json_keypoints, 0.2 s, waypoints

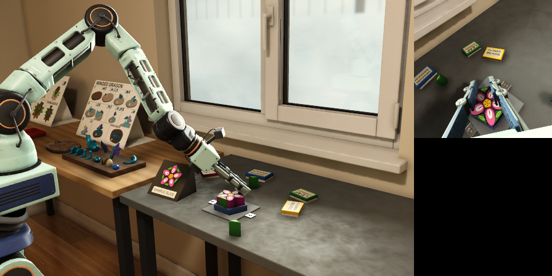R 523 -367 871, 56 -43 -70, -62 -79 -1, 30. Base. Camera -397 -1093 1343, 71 66 -27, 67 -74 -4
{"arm": {"points": [455.4, -315.5, 955.6, 538.3, -347.9, 871.3, 507.7, -387.0, 870.9]}, "base": [0.0, 0.0, 0.000]}

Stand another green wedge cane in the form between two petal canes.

{"arm": {"points": [455.5, -316.5, 954.9, 542.6, -344.6, 871.5, 505.1, -392.6, 870.7]}, "base": [0.0, -0.2, 0.000]}
